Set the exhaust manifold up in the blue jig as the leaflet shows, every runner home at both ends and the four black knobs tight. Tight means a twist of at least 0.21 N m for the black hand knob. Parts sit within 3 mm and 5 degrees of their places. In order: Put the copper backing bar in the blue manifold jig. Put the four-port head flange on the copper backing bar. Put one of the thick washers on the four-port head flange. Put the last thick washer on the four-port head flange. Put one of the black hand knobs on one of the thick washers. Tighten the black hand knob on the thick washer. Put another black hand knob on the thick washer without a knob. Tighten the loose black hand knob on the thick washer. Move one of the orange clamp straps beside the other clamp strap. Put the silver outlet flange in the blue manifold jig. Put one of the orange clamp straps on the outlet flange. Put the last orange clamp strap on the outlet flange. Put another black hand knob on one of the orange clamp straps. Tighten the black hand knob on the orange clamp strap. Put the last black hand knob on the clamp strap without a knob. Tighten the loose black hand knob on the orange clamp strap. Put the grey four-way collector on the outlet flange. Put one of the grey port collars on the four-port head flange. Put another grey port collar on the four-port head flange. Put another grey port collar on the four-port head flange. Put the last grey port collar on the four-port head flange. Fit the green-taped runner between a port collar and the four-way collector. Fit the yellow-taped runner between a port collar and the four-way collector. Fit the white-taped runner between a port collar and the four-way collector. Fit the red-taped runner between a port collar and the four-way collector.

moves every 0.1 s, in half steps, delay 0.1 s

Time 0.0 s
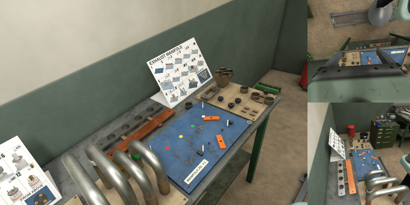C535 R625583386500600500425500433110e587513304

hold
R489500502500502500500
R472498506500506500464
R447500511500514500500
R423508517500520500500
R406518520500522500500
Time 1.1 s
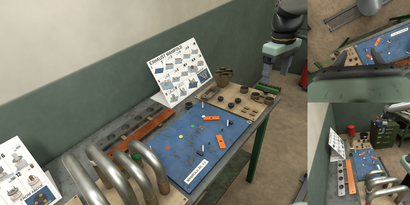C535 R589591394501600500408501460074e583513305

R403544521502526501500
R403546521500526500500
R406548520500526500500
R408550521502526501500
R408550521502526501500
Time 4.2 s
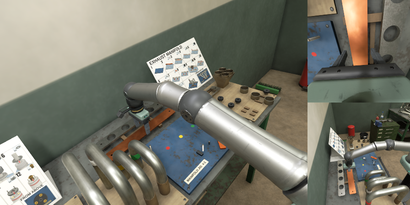C535 R462659423500600500432500574074e520580356

R500520504
R499518502
hold
hold
hold
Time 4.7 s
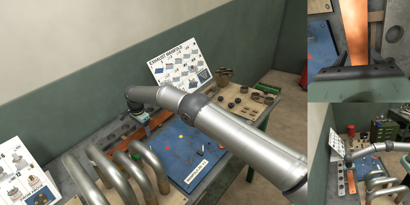C535 R461663424500600500432500574074e519583357

hold
R501502498
hold
hold
hold
R500500500500500500460
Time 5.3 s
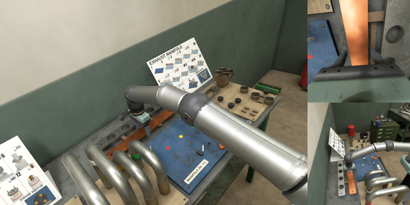C535 R462663423500600500432500574074e519583357

R500500500500500500460
R500500500500500500460
R500500500500500500490
R500492500500500500490
R500476500500500500490
R500460500
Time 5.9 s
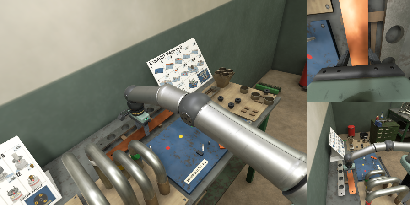C535 R462663423500600500432500574057e519583357

R500450500
R500458500
R500474500
hold
hold
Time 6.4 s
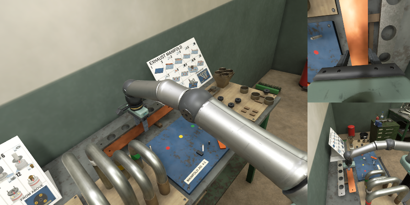C535 R462656423500600500432500574057e520579356

R512486500
R523476501
R544468502
R561466501
R582466503
